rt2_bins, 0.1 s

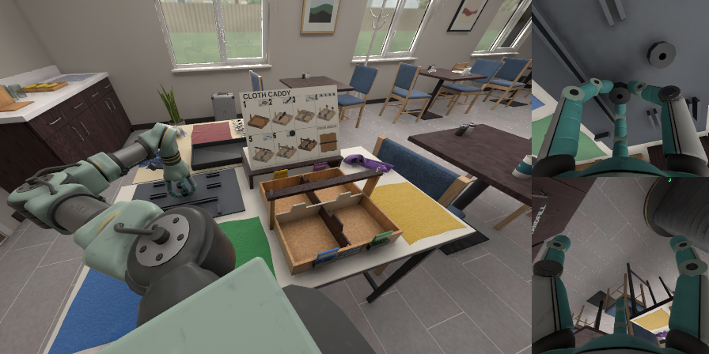R 335 -406 241, 0 0 -100, 0 100 0, 142, tips 0 -82 147, 71 41 147, -71 41 147. L 62 674 37, -1 0 -100, 18 98 0, 24, tips 0 20 145, 18 -10 145, -17 -10 145. Base. Head 58 40. Camera 67 73 543, 41 65 -64, 85 -53 0

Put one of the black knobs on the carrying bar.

0 128 128 128 128 128 128 0 128 128 128 128 128 128 128 128 128 128 128 129 128 128 128 238 128 128 128 128 128 128 128 128 128 128 128 128 128 128
